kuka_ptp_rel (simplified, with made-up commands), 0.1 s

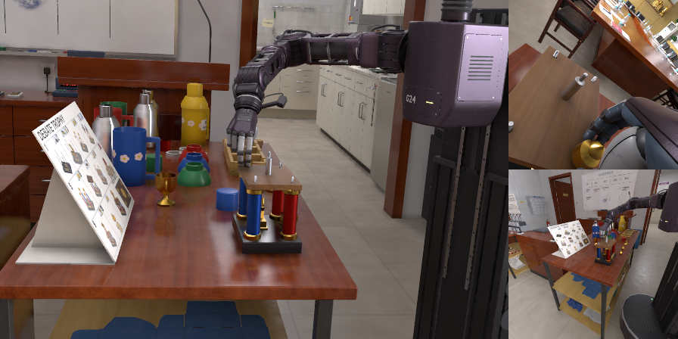R joints 86 68 -103 113 90 -40 -13, 450 -194 930, 0 -1 -100, 58 82 -1, 27, tips 11 19 104, 20 59 105, 5 59 104, -8 34 52, -18 33 47. Torso joints 682. Base. Camera 1051 1065 1245, -43 -87 -23, -90 43 5

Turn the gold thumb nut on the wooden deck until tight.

PTP_REL {A1 -1.37, A2 -2.33, A3 2.35, A4 -4.76, A5 7.87, A6 -6.47, A7 -15.37}
GRIP(28.2)
SET_thumb({thumb_x 1.2, thumb_y 0.6, thumb_z 1.0})
SET_ring({ring_x 0.0, ring_y 0.0, ring_z 1.1})
SET_little({little_x -0.1, little_y 0.0, little_z 1.2})
